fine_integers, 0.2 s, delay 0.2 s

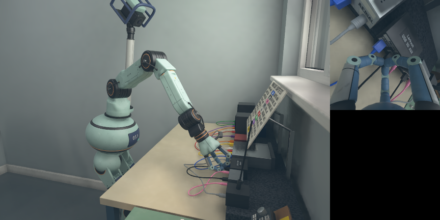R 634 -310 44, 59 -2 -80, 32 -91 26, 1, tips 0 -10 132, 6 3 130, -8 5 133. Base. Camera 692 -1206 487, -32 92 -21, 95 32 -3
63418,-30959,4431,27864,5838,9071,140,0,-1016,13226,556,258,13005,-832,520,13267,0,0,0

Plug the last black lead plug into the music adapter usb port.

63083,-30938,4625,27853,5814,9085,1794,0,-1667,13261,1477,845,13267,-1528,842,13305,27,-2,3
